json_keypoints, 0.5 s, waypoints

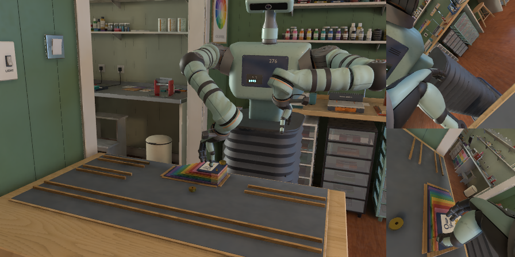R 474 -96 873, 0 0 -100, -66 -75 0, 38, tips 12 14 104, 20 65 105, 6 65 105. L 329 131 980, -2 -4 -100, 100 1 -2, 81, tips 13 25 94, 18 -104 95, 3 -104 96. Base. Camera 1516 287 1267, -89 -38 -24, -39 92 2
{"right": {"points": [473.4, -96.5, 992.8, 492.8, -74.6, 872.9, 454.9, -118.1, 872.7], "thumb": [12.4, 14.4, 104.4], "index": [20.1, 64.7, 105.2], "middle": [5.5, 64.6, 105.0]}, "left": {"points": [332.0, 136.2, 1100.3, 379.5, 131.7, 979.2, 278.9, 130.6, 981.6], "thumb": [12.7, 25.5, 94.2], "index": [17.9, -103.7, 95.0], "middle": [3.5, -104.1, 96.1]}, "base": [0.0, 0.0, 0.000]}

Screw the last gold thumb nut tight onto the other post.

{"right": {"points": [510.0, -106.5, 984.3, 513.5, -78.1, 864.3, 506.9, -135.1, 864.4], "thumb": [12.7, 14.5, 104.4], "index": [20.0, 64.8, 105.2]}, "left": {"points": [332.0, 136.0, 1100.3, 379.6, 131.5, 979.3, 279.0, 130.4, 981.6], "thumb": [12.6, 25.1, 94.4], "index": [17.9, -103.8, 94.9], "middle": [3.5, -104.0, 95.9]}, "base": [-0.2, 0.1, 0.000]}
